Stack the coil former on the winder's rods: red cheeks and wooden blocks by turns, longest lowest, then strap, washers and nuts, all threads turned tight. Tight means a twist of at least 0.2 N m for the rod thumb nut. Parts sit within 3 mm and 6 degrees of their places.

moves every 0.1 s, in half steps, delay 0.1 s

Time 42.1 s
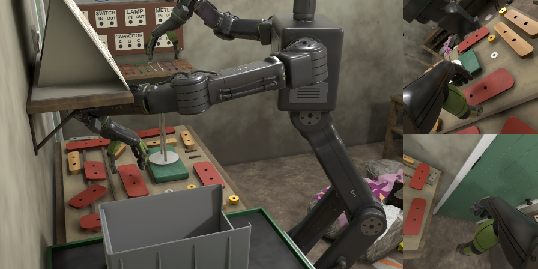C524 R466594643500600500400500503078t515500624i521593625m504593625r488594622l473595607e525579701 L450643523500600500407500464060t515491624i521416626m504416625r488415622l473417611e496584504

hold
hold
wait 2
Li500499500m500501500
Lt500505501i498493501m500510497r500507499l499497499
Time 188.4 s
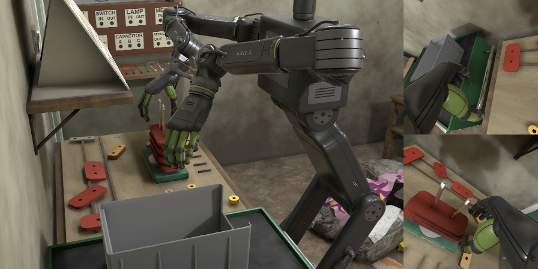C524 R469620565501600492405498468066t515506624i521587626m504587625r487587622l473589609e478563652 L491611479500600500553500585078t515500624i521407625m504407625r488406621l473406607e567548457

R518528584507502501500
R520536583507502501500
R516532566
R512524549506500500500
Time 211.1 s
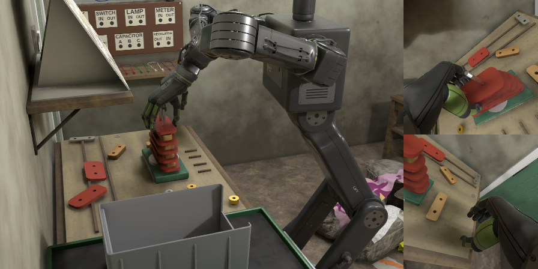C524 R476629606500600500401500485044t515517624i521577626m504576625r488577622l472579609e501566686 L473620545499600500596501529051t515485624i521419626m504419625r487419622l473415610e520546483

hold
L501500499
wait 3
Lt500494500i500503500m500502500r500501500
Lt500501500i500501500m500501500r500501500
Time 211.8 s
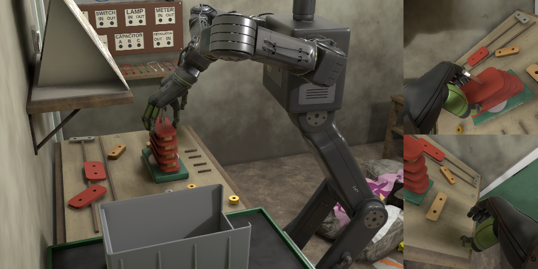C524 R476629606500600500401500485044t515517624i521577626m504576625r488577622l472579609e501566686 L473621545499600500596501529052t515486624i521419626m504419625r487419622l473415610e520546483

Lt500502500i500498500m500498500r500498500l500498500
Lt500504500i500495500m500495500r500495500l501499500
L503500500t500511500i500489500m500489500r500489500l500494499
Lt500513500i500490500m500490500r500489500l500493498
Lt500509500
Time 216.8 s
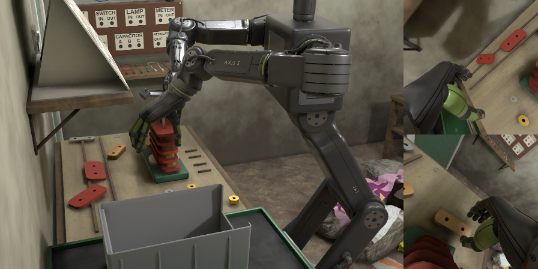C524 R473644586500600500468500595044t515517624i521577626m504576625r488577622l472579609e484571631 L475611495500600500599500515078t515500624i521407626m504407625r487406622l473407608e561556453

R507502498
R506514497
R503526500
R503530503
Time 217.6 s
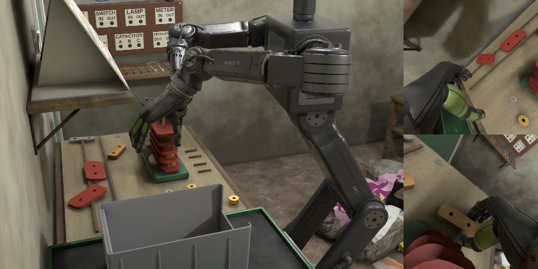C524 R473651585500600501468499595044t515517624i521577626m504576625r488577622l472579609e485575630 L475611495500600500599500515078t515500624i521407626m504407625r487406622l473407608e561556453

hold
Rt500505500i500494500m500495500r500494500l500494500
Rr500490500l500490500
Ri500493500m500495500r500495500l500495500
Rt500504500i500494500m500495500r500495500l500495500
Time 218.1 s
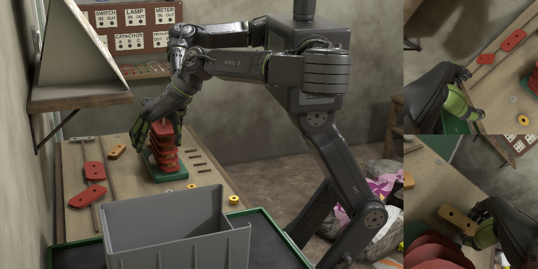C524 R473651585500600501468499595034t515522624i521571626m504572625r488569622l472571609e485575630 L475611495500600500599500515078t515500624i521407626m504407625r487406622l473407608e562556453

Rt500504500m500495500
hold
Rt500508498i500493498m500499499r500494500l500495500
Rt502525492i499484495m500495498
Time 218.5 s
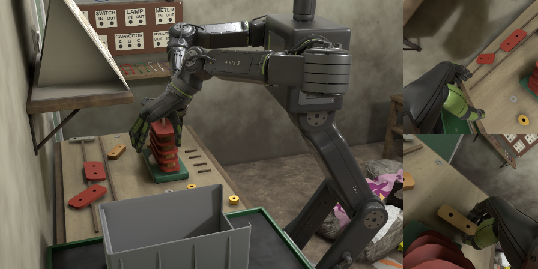C524 R473651585500600501468499595029t515524624i521568626m504568625r488566622l472568609e485575630 L475611495500600500599500515078t515500624i521407626m504407625r487406622l473407608e562556453

Rt504538484i499477492m500491496
Rt504534487i499479493
Rt504532488i499478493m500490497r500498500l501498500
Rt503528490i500480494
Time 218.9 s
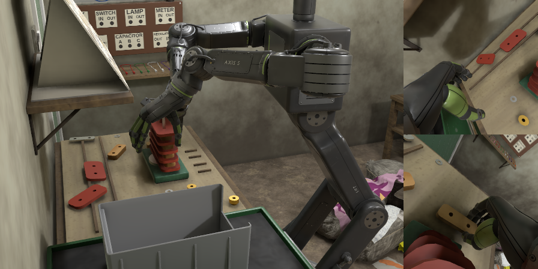C524 R473651585500600501468499595026t515527624i521567626m504568625r488563622l472565609e485575630 L475611495500600500599500515078t515500624i521407626m504407625r487406622l473407608e562556453

Rt503523493i500483495m501493498r500496498
Rt502520494i500485495m501494498l500508500
Ri499485496r500497499
Rr500499500
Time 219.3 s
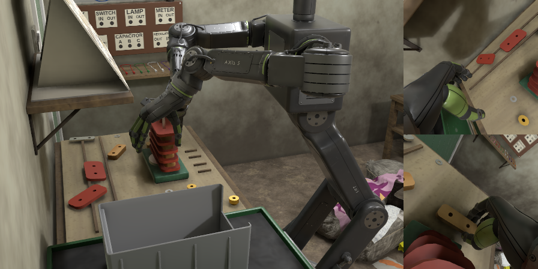C524 R473651585500600501468499595027t515526624i521567626m504568625r487560621l473569609e485575630 L475611495500600500599500515078t515500624i521407626m504407625r487406622l473407608e561556453

Rr500500501
Rr500501500
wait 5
R500484503
R499466504497496500500e499476504
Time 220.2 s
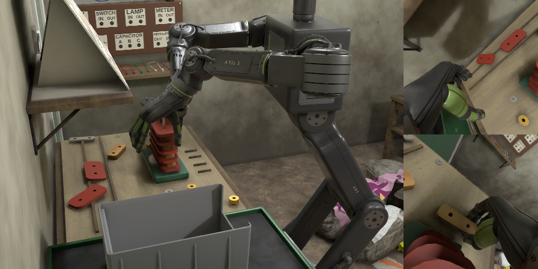C524 R473650585500600501468499595027t515526624i521567626m504568625r487561621l472571609e485575630 L475611495500600500599500515078t515500624i521407626m504407625r487406622l473407608e562557453

R493446505499488501500e499460513
R486434504500480500500e501452514
R480428501501472499500
R479428497500466500500
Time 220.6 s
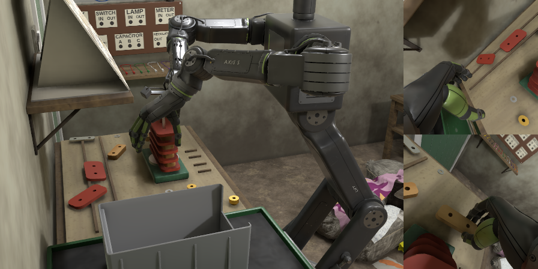C524 R471639585500600500458500591027t515526624i521567626m504568625r487561621l472571609e485565633 L475611495500600500599500515078t515500624i521407626m504407625r487406622l473407608e562556453

R480432490500464500500
R480440487500464500500
R484444482500464500500
R486448479500464500500
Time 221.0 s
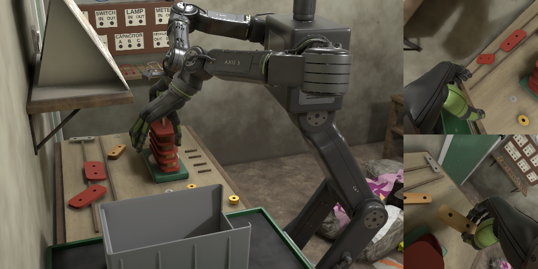C524 R466625583500600500436500576027t515526624i521567626m504568625r487561621l472571609e486556636 L475611495500600500599500515078t515500624i521407626m504407625r487406622l473407608e562556453

R489450476500464500500
R492452474500464500500e509466502
R494454473500464500500
R494456473499464501500
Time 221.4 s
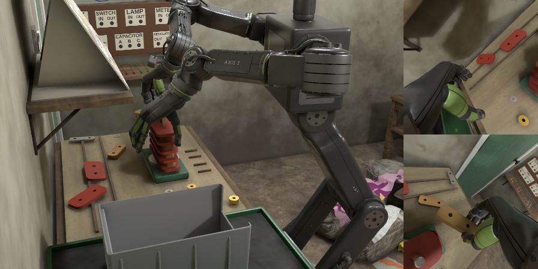C524 R463615577500600500417500556027t515526624i521567626m504568625r487561621l472571609e488549637 L475611495500600500599500515078t515500624i521407626m504407625r487406622l473407608e562556453

R496458472499464501500
R497460470500464500500
R498462469500464500500
R500464470500464500500
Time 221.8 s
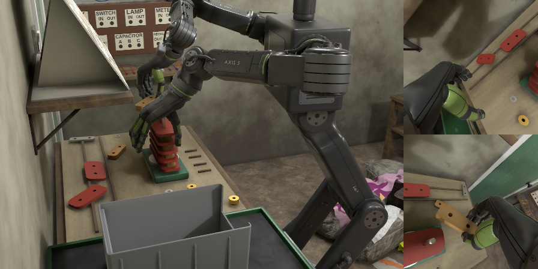C524 R462606570500600501405500532027t515526624i521567626m504568625r487561621l472571609e489546638 L475611495500600500599500515078t515500624i521407626m504407625r487406622l473407608e561556453

R503466470500462500500
R506466470499462501500e506486503
R507470471499464501500
R508474470500464500500
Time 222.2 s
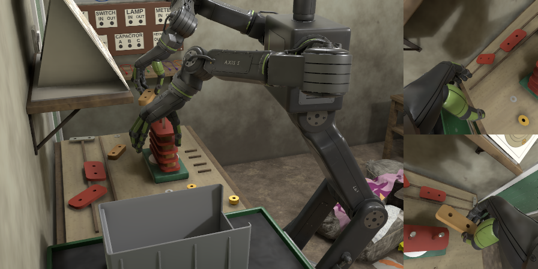C524 R462600564500600501400499507027t515526624i521567626m504568625r487561621l472571609e490544638 L475611495500600500599500515078t515500624i521407626m504407625r487406622l473407608e561556453

R511476470499464499500
R511480470499466499500
R510490477500472500500
R509500481500478500500
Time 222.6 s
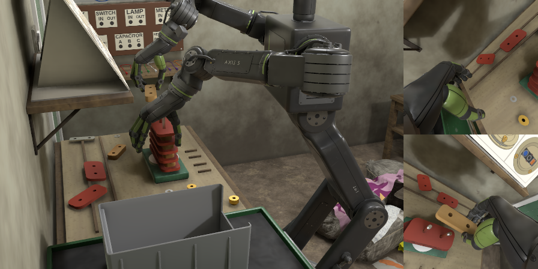C524 R464595556500600501402500478027t515526624i521567626m504568625r487561621l472571609e490544638 L475611495500600500599500515078t515500624i521407626m504407625r487406622l473407608e561556453

R508508488499484501500
R505514494497490500500
hold
R503502503
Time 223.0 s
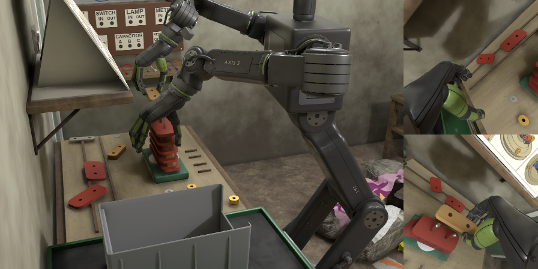C524 R465597553499600500405499468027t515526624i521567626m504568625r487561621l472571609e489545638 L475611495500600500599500515078t515500624i521407626m504407625r487406622l473407608e561556453

hold
hold
R507498504
R513498504499500501500
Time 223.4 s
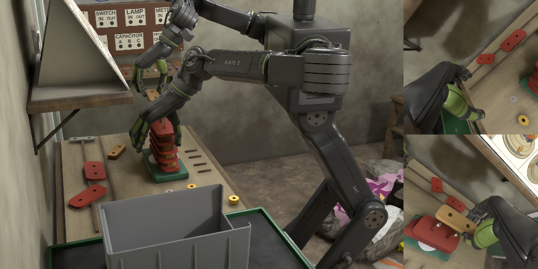C524 R465597553499600500405499468027t515526624i521567626m504568625r487561621l472571609e489546639 L475611495500600500599500515078t515500624i521407626m504407625r487406622l473407608e561556453

R519498503
R521500503497500503500e503492500
R519502503
R514502505
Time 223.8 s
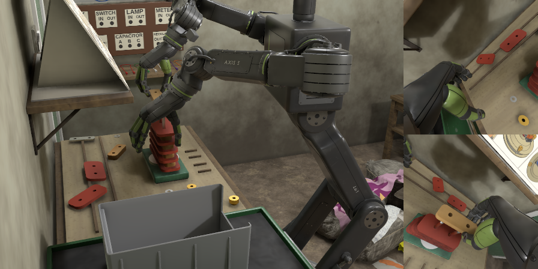C524 R469598553498600498405498468027t515526624i521567626m504568625r487561621l472571609e489544639 L475611495500600500599500515078t515500624i521407626m504407625r487406622l473407608e561556453

R509502505
R506504503
R503504503
R503506503
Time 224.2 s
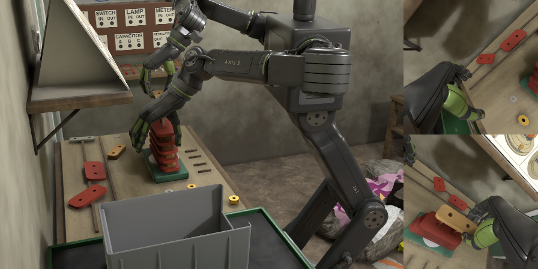C524 R470599553498600498405497468027t515526624i521567626m504568625r487561621l472571609e489545639 L475611495500600500599500515078t515500624i521407626m504407625r487406622l473407608e561556453

R503510503
R503514503
R501516501
R501518501
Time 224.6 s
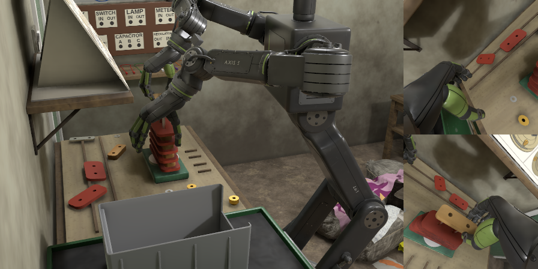C524 R470602553498600498405498468027t515526624i521567626m504568625r487561621l472571609e489547639 L475611495500600500599500515078t515500624i521407626m504407625r487406622l473407608e561556453

R503512503
hold
R502498504499500501500
hold
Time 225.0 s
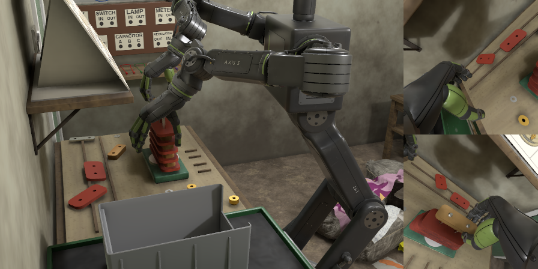C524 R470604553498600498405498468027t515526624i521567626m504568625r487561621l472571609e488548639 L475611495500600500599500515078t515500624i521407626m504407625r487406622l473407608e561556453

hold
R501504501
R501516501
R501528501
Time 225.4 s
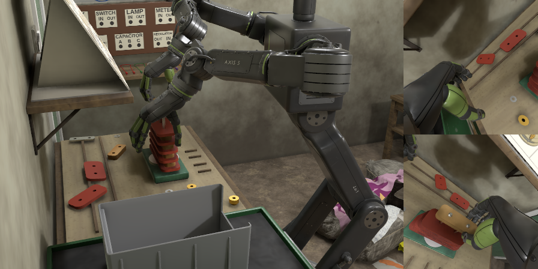C524 R470605553497600498405497468027t515526624i521567626m504568625r487561621l472571609e488548639 L475611495500600500599500515078t515500624i521407626m504407625r487406622l473407608e561556453

R503536503
R503538503
R503536503e496516496
R503526503e497510494
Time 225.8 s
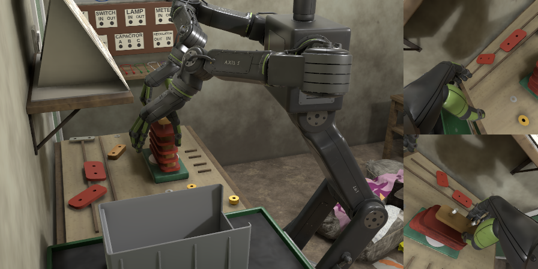C524 R470613553498600498405497468027t515526624i521567626m504568625r487561621l472571609e487553638 L475611495500600500599500515078t515500624i521407626m504407625r487406622l473407608e561556453

R501514501e498506496
R501508501
R502504504
R502500504
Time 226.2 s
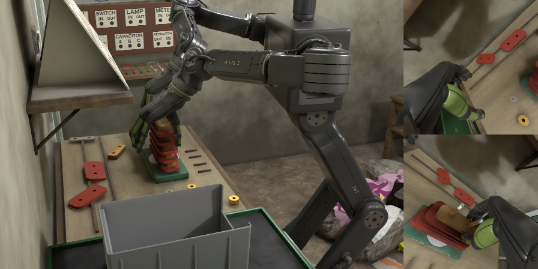C524 R470617553497600498405497468027t515526624i521567626m504568625r487561621l472571609e487554637 L475611495500600500599500515078t515500624i521407626m504407625r487406622l473407608e561556453

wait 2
Rt501511497i500492498m500497499
Rt500499500i500499500m500499500
Rt500498500i500502500m500502500r500502500l500502500
Rt500496500i500505500m500504500r500505500l500505500
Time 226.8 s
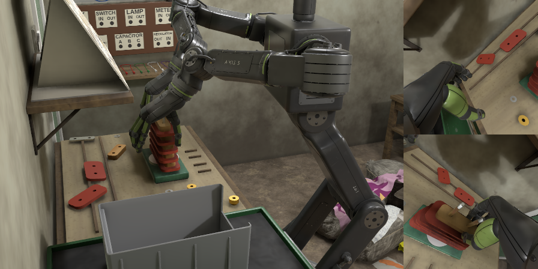C524 R470617553497600498405497468029t515524624i521568626m504568625r487561621l472571609e486554638 L475611495500600500599500515078t515500624i521407626m504407625r487406622l473407608e561556453

Rt500494500i500510499m500508500r500512500l500507500
Ri500507499m500506500r500512500l500504500
Rt500497500i500503499m500503500
hold
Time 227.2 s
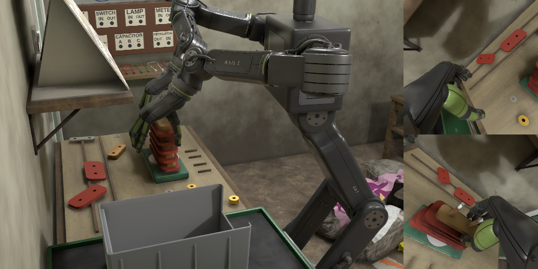C524 R470617554497600498405497468042t515518624i521576625m504575625r487573621l472577609e487554638 L475611495500600500599500515078t515500624i521407626m504407625r487406622l473407608e561556453

Rt500501500i500499500
hold
R502488507
R499474516
R496458531500496500500
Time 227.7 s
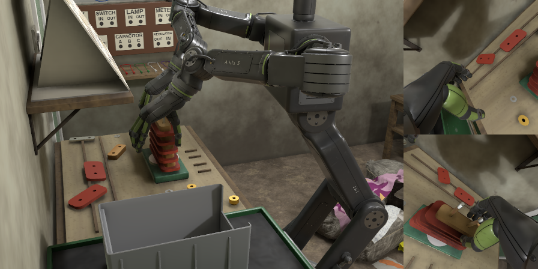C524 R470616554497600498405497468041t515519624i521575625m504575625r487575621l472577609e487553639 L475611495500600500599500515078t515500624i521407626m504407625r487406622l473407608e561556453

R494450548500492500500
R495450568501488499500
R500454584501482499500
R506460595501478499500e533492610
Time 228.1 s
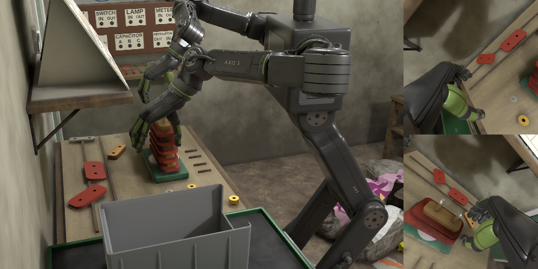C524 R469606565498600499408498462041t515519624i521575625m504575625r487575621l472577609e490549656 L475611495500600500599500515078t515500624i521407626m504407625r487406622l473407608e561556453

R515466597501476499500e543494611
R519470598501476499500
R522472595501476499500
R522474592501476499500
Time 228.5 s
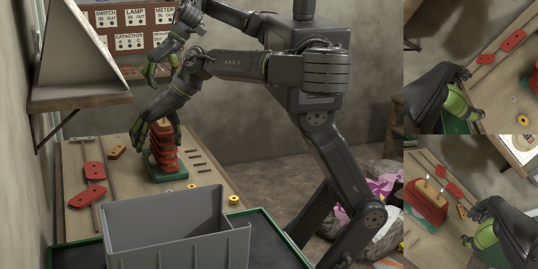C524 R471600583499600499415498448041t515519624i521575625m504575625r487575621l472577609e498549674 L475611495500600500599500515078t515500624i521407626m504407625r487406622l473407608e562556453

R520476585503478497500
R516480571503480497500
R514484556501484499500
R510490536501490499500
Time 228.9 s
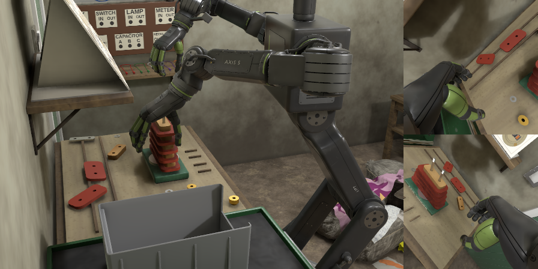C524 R475595601500600499424499434041t515519624i521575625m504575625r487575621l472577609e510554692 L475611495500600500599500515078t515500624i521407626m504407625r487406622l473407608e562556453

R505494515
hold
hold
hold
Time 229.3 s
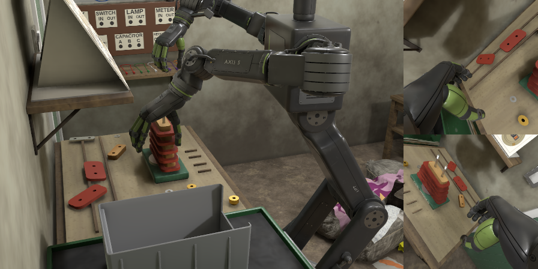C524 R476594606500600500428500431041t515519624i521575625m504575625r487575621l472577609e514555696 L475611495500600500599500515078t515500624i521407626m504407625r487406622l473407608e561556453

hold
B500500501
B500500508
B500500520
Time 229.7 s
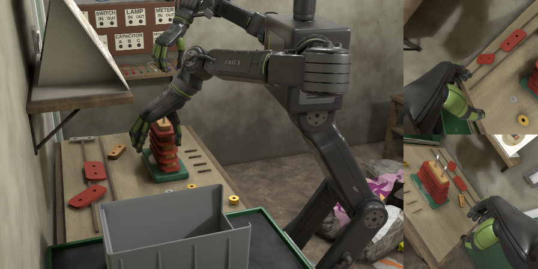C524 R476594605500600500428500431041t515519624i521575625m504575625r487575621l472577609e513555695 L476611494500600500599500516078t515500624i521407626m504407625r487406622l473407608e562556453

B500500535
B500500548
B500499559
B500499566
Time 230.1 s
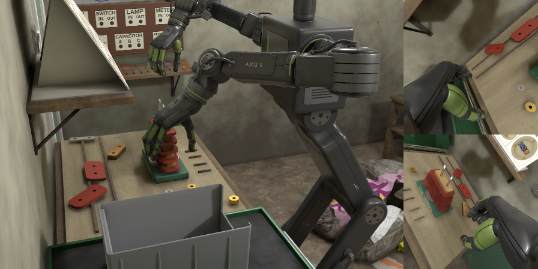C524 R474594591500600500438500422041t515519624i521575625m504575625r487575621l472577609e499555685 L489611481500600500596500529078t515500624i521407626m504407625r487406622l473407608e580556451

B500499571
R503498503 B500500573
B500500573
B500500569
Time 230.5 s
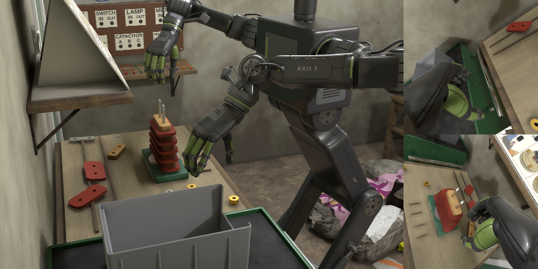C524 R475594568501600500456500410041t515519624i521575625m504575625r487575621l472577609e479555665 L513611464500600500587500549078t515500624i521407626m504407625r487406622l473407608e609556454

B500499561
R500498503499500501500 B500499550
B500500538
B500500524
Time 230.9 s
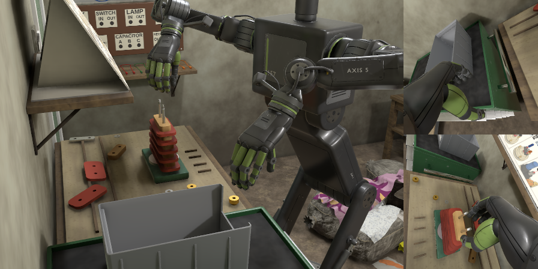C524 R479594552500600500471500404041t515519624i521575625m504575625r487575621l472577609e467555649 L533611455500600500579500562078t515500624i521407626m504407625r487406622l473407608e629557460

B500500510
hold
hold
hold
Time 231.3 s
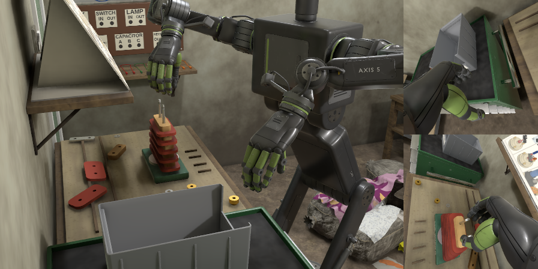C524 R479594550500600500473500404041t515519624i521575625m504575625r487575621l472577609e466555647 L535611454500600500577500563078t515500624i521407626m504407625r487406622l473407608e631556461

hold
R503498503
hold
hold
hold
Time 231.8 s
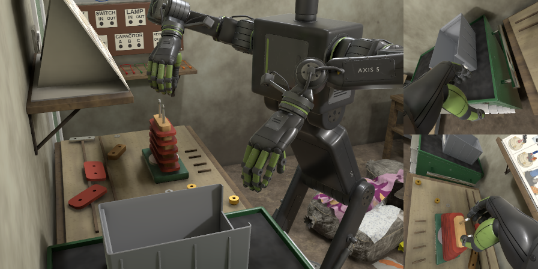C524 R480594550500600500473500404041t515519624i521575625m504575625r487575621l472577609e466555647 L535611454500600500577500563078t515500624i521407626m504407625r487406622l473407608e631556461

R483502507502498504500t500504500i500498500m500499500r500497500l500496500
R464506510500494508500t501520496i499490498m500494498
R444516514502490513500t500507499i500496499m500498499
R433526515502488515500t502522494i499488498m500492499
